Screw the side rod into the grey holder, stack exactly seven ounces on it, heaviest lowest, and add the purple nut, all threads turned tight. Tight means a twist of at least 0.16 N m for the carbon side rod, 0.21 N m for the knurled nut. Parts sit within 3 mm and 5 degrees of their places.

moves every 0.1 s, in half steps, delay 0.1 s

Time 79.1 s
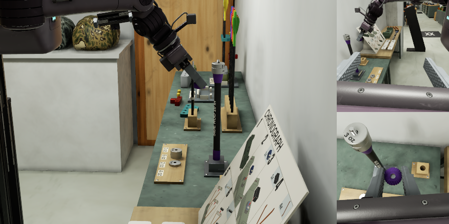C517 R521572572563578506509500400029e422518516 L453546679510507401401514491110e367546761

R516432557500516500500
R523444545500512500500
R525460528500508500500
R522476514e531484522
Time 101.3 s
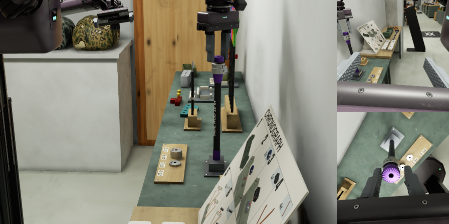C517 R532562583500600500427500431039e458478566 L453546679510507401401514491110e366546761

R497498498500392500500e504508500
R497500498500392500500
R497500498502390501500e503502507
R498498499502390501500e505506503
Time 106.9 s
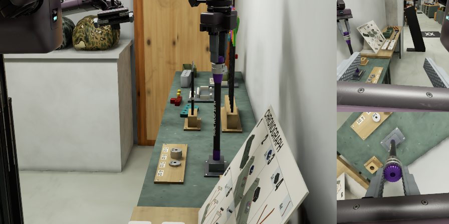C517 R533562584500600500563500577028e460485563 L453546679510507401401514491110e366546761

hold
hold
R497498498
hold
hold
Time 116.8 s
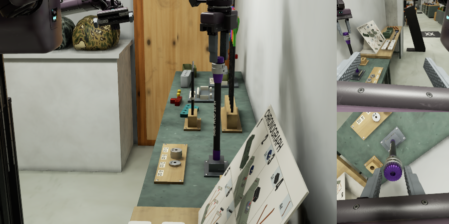C517 R533562584500600500564500577038e461486563 L453546679510507401401514491110e366546761

R490502496500426500500
R492500495500398500500
R495498497502392501500e497480517
R496498500500392500500
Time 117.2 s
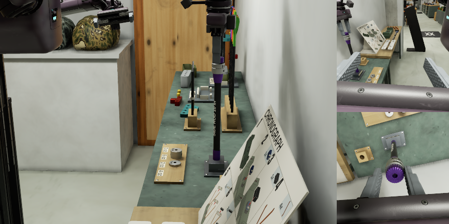C517 R532562583500600500512500599038e460484563 L453546679510507401401514491110e366546761

R496498500500390500500
R497500498500390500500
R498500499500392500500
R497498498500392500500e502498508
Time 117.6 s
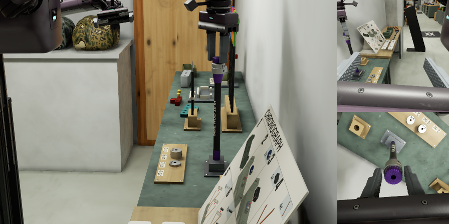C517 R532562583500600500435500576038e458480565 L453546679510507401401514491110e366546761

R497498498500390500500e503506502
R497500498500390500500e503506502
R498500499500392500500
R498498499500392500500e502504504
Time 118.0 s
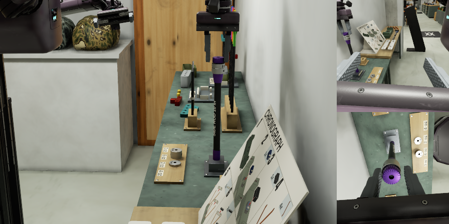C517 R532562583500600499400500503038e458479566 L453546679510507401401514491110e366546761

R497498498502390501500e504508500
R497500498502390501500e503506502
R497500498501392498500e502502501
R497498498501392498500e502502501
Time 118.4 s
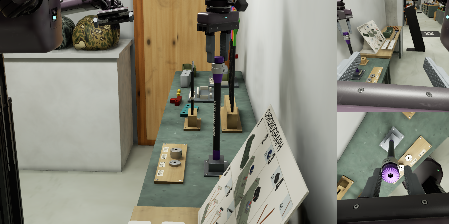C517 R532562583500600500430500429038e458479566 L453546679510507401401514491110e366546761

R497498498500390500500e504502505
R497498498500390500500e504504505
R497500498500390500500e505506503
R497500498500392500500e505506503
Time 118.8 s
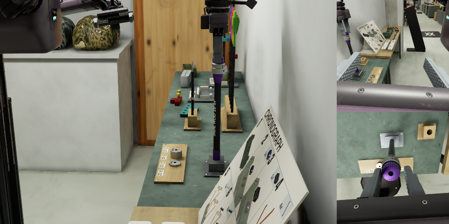C517 R532562583500600500506500400038e458479566 L453546679510507401401514491110e366546761

R498500499500392500500
R497498498502390501500e503502507
R497496498502390501500e503506502
R497500498501392498500e504506500
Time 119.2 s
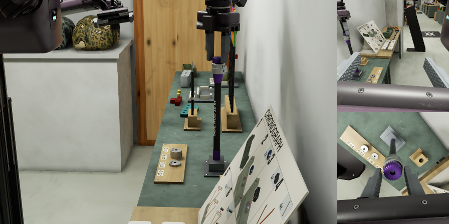C517 R532562583500600500578500437038e458479566 L453546679510507401401514491110e366546761

R497500498500392500500e501502506
R497498498500390500500e504502509
R498498499500390500500
R497500498500420500500
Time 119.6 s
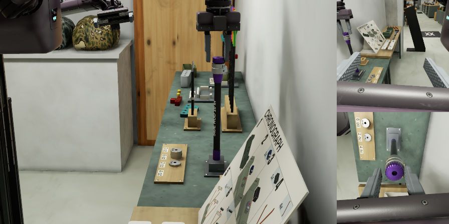C517 R532562583500600500599500514038e458479566 L453546679510507401401514491110e366546761

R497498498500464500500
hold
R497500498500500500462
hold
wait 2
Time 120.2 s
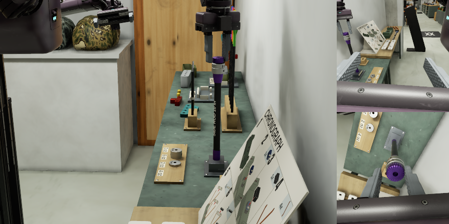C517 R532562583500600500592500540038e457477567 L453546679510507401401514491110e366546761

hold
hold
hold
R490498496502530501500
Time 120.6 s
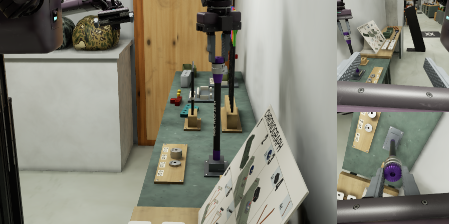C517 R533562584501600500592500540028e457477567 L453546679510507401401514491110e366546761

R490498496502574501500
R490498496500602500500
R492500497500610500500
R493500496502610501500
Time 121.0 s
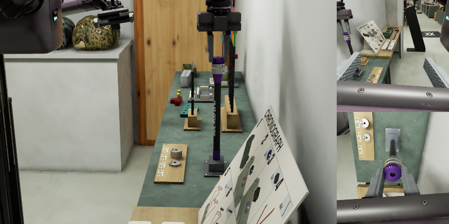C517 R533562584501600500600499495028e458479565 L453546679510507401401514491110e366546761

R493500496500612500500
R493498496500612500500e508510503
R494498494500612500500e503500507
R493498496500612500500e506504506
